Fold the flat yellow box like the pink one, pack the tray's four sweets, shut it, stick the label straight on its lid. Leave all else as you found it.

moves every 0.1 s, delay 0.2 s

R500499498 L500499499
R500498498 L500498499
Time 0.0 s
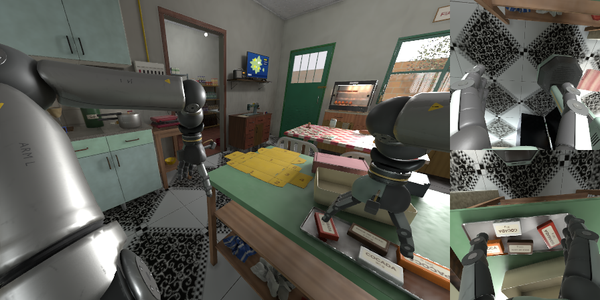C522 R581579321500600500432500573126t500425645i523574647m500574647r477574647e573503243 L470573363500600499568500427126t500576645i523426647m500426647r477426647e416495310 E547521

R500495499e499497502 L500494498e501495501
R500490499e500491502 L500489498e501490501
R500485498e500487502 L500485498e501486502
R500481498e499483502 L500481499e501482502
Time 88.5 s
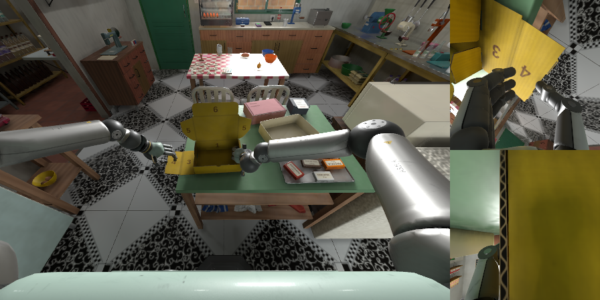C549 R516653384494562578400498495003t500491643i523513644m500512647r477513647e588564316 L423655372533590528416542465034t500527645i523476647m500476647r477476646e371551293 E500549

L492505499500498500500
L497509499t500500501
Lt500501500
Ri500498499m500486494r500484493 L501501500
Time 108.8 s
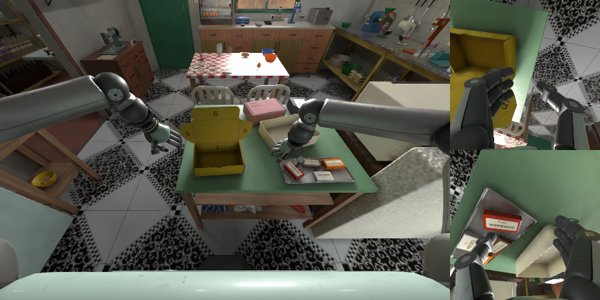C549 R570640362513596523430493571101t500440645i523558647m500559647r477559647e613546300 L438621360519596519403521492040t500530645i523472647m500472647r477473647e373544294 E500549

R523509492492516503500
R523509492493516503500
R516506494495511503500
R507502497
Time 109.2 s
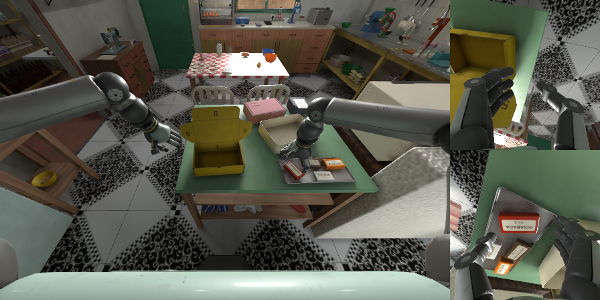C549 R580644359511599508450499586101t500440645i523558647m500559647r477559647e615546299 L438621360519596519403521492040t500530645i523472647m500472647r477473647e373544294 E500549

hold
hold
hold
hold
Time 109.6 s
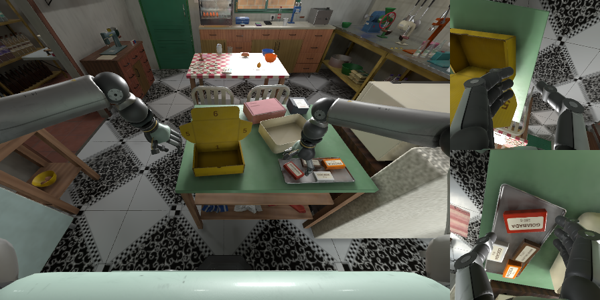C549 R582645358510599506453500588101t500440645i523558647m500559647r477559647e615547299 L438621360519596519403521492040t500530645i523472647m500472647r477473647e373544295 E500549

hold
L499499499
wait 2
R500501499500501500500
R500511500500502500500
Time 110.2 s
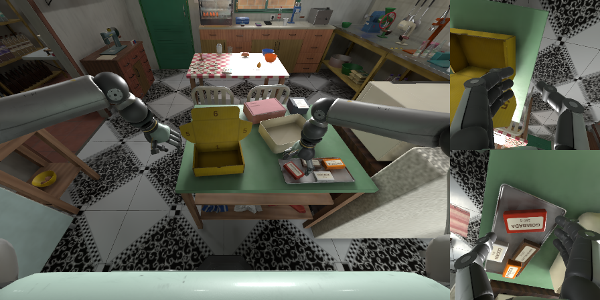C549 R582645358510599506453500588101t500440645i523558647m500559647r477559647e615547299 L438621360519596519403521492040t500530645i523472647m500472647r477473647e373544294 E500549

R499520501500502500500
R499522500 L500500499
R500518500
R500511499
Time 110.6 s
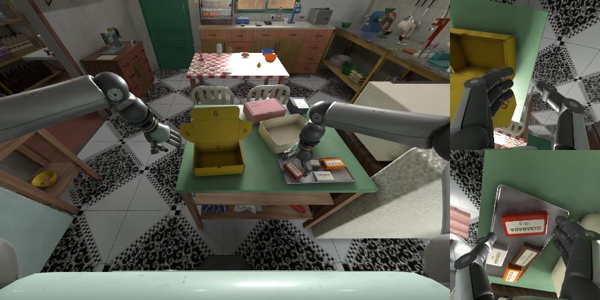C549 R582650359511599505454500589101t500440645i523558647m500559647r477559647e614549300 L438621360519596519403521492040t500530645i523472647m500472647r477473647e373544294 E500549

R500505498
R500501499
hold
hold
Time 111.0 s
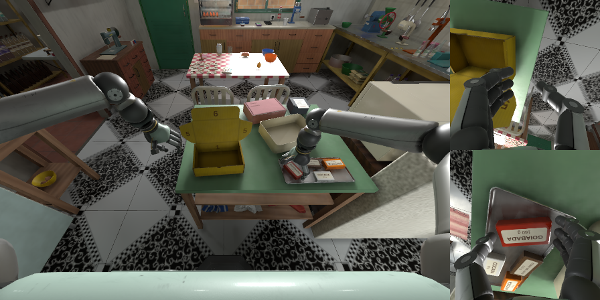C549 R582656359511599505455500589101t500440645i523558647m500559647r477559647e613553301 L438621360519596519403521492040t500530645i523472647m500472647r477473647e373544294 E500549

Rt500503500i500499500m500498500r500499500
Rt500506500i500496500m500495500r500495500
Rt500509500i500492500m500491500r500492500
Rt500510500i500490500m500489500r500490500
Rt500506500i500489500m500496500r500489500
Rt500499500i500501500m500499500r500501500 L500499499
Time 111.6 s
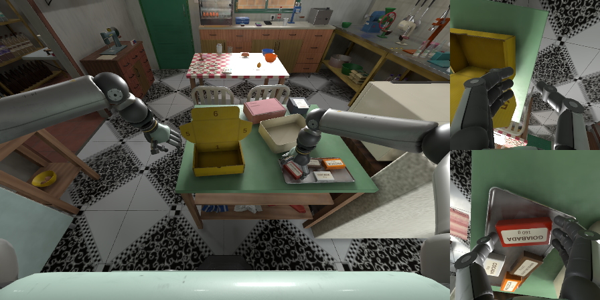C549 R582656359511599505455500589091t500445645i523554647m500554646r477554647e613553301 L438621360519596519403521492040t500530645i523472647m500472647r477473647e373544294 E500549

Rt500504501i500501500m500498500r500501500
Rt500509501i500499500m500497500r500499500
Rt500510501i500496500r500496500
Rt500512500i500493500m500493500r500493500
Rr500493500
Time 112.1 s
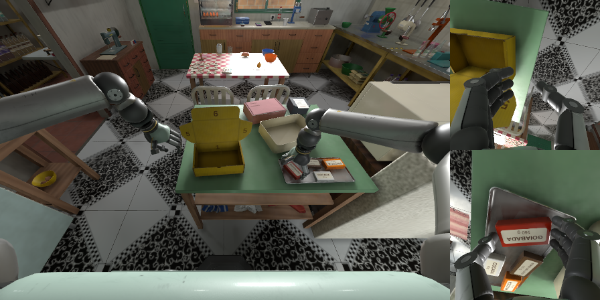C549 R582656359511599505455500589088t500445645i523552647m500552646r477552646e613553301 L438621360519596519403521492040t500530645i523472647m500472647r477473647e373544294 E500549

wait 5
R499496499
R499481499500498500500
R497466500500495500500e501481499
R483466502500490500500e494480505
R467474505500487500500e482479514
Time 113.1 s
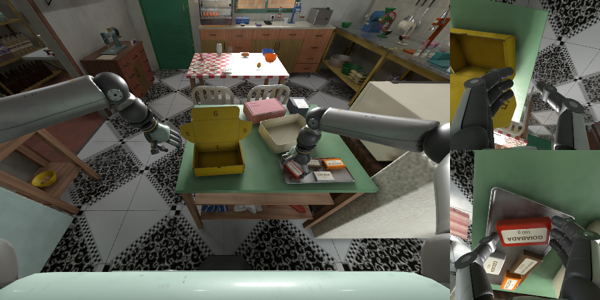C549 R581651359510599506453500588088t500445645i523552646m500552646r477551646e614549300 L438621360519596519403521492040t500530645i523472647m500472647r477473647e373543294 E500549

R454481508500485500500e472483521
R449483511500485500500e466483523
R447485510500485500500e461480523
R449484510500485500500
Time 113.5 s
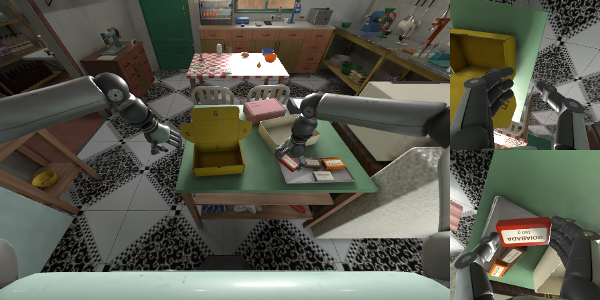C549 R566640362509599508436500577088t500445645i523552646m500552646r477551646e604541307 L438621360519596519403521492040t500530645i523472647m500472647r477473647e373544294 E500549

R449485510500485500500
R450487509500485500500
R448490510500485501500
R448493510500485501500e456495514
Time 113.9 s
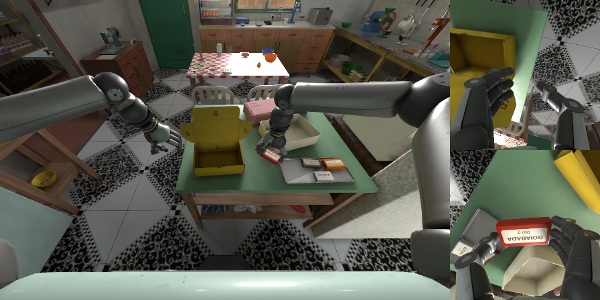C549 R547635366508599509422500563088t500445645i523552646m500552646r477551646e592536313 L438621360519596519403521492040t500530645i523472647m500472647r477473647e373544294 E500549

R448495510501485500500
R447495510501485500500
R447496510500485500500
R448496510500485501500
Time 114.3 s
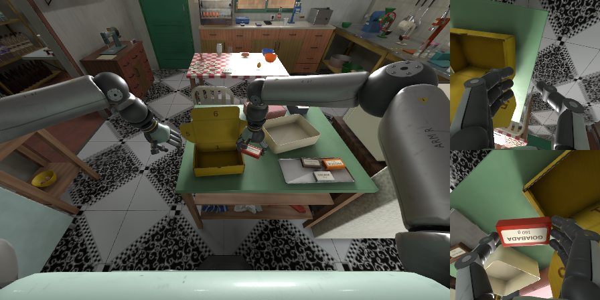C549 R524632370505599511410500544088t500445645i523552646m500552646r477551646e574534319 L438621360519596519403521492040t500530645i523472647m500472647r477473647e373544294 E500549

R450497509501485501500
R454499509501486500500
R460502508501485500500
R467507506500485501500
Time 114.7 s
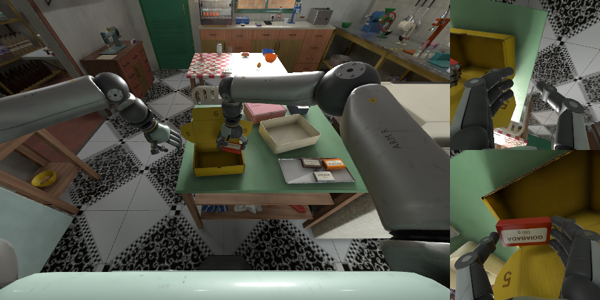C549 R501631375503599511402500522088t500445645i523552646m500552646r477551646e553536321 L438621360519596519403521492040t500530645i523472647m500472647r477473647e373544294 E500549

R482521503500485501500
R494536501501486500500
R501543499501492500500
R502542498
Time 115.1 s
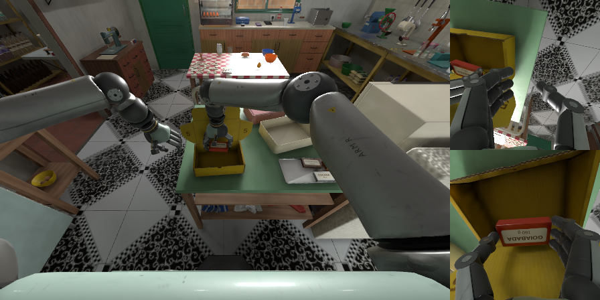C549 R487638378500599511400500497088t500445645i523552646m500552646r477551646e538543321 L438621360519596519403521492040t500530645i523472647m500472647r477473647e374544294 E500549

R502531498
R501519499
R501508499
R501503498
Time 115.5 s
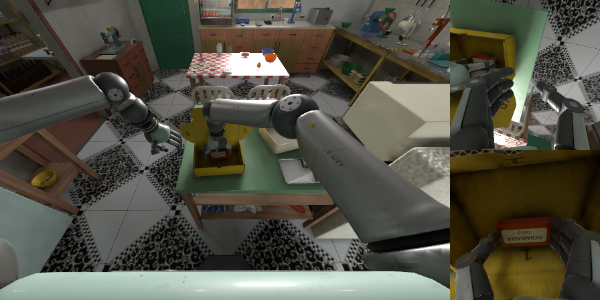C549 R486654378499599512400500493088t500445645i523552646m500552646r477551646e535553320 L438621360519596519403521492040t500530645i523472647m500472647r477473647e373544294 E500549

hold
R502499499500499500500
hold
R501499498
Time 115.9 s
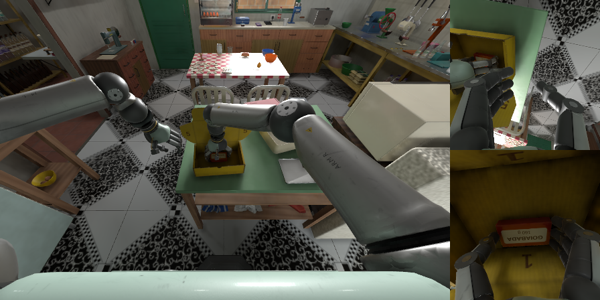C549 R486656378499599512400500493088t500445645i523552646m500552646r477551646e535554321 L438621360519596519403521492040t500530645i523472647m500472647r477473647e373544294 E500549

hold
Rt500508500i500495500m500495500r500495500
Rt500503500i500498500m500498500r500498500
Rt500499500i500501500m500501500r500501500
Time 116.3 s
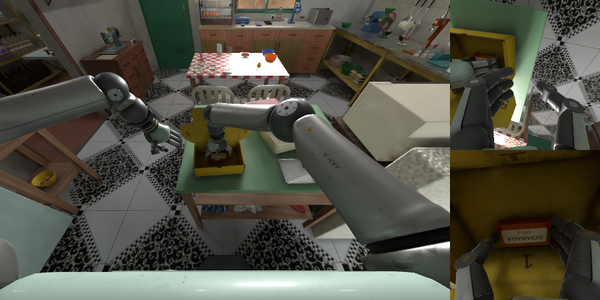C549 R486656378499599512400500492091t500444645i523552646m500552646r477552646e535553321 L438621360519596519403521492040t500530645i523472647m500472647r477473647e373544294 E500549

hold
Ri500501500m500501500r500501500
R501499499t500499500i500501500m500501500r500501500
Rt500497500i500504500m500503500r500504500
Rt500494500i500507500m500507500r500507500
Ri500506500
Rt500497500
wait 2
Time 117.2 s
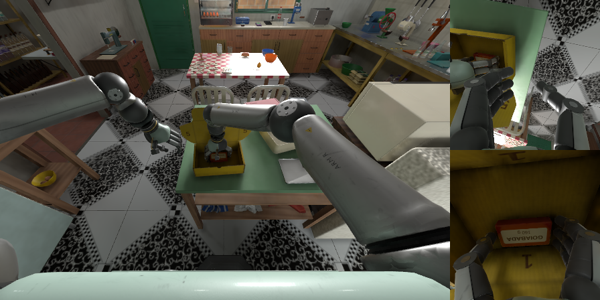C549 R486656378499599512400500492102t500439645i523559647m500558646r477558646e535554321 L438621360519596519403521492040t500530645i523472647m500472647r477473647e373544294 E500549

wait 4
Rt500501500
hold
R501495498
R501476497
R503456497t500502500i500498500m500497500r500498500
R508452495t500505500i500495500m500494500r500494500e513468501
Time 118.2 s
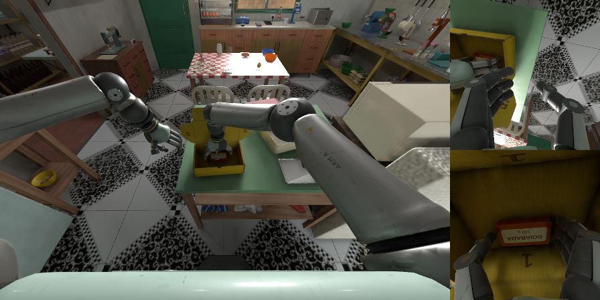C549 R486652378499599512400500492103t500439645i523560647m500560646r477560646e537551321 L438621360519596519403521492040t500530645i523472647m500472647r477473647e373544294 E500549

R515458493499501500500i500495500e518469500
R532476491t500500501i500499500m500498500r500499500
R547491489499501500500t500503501i500498501m500497501r500498501
R554498487498501500500t500499500i500499500m500499500r500499500
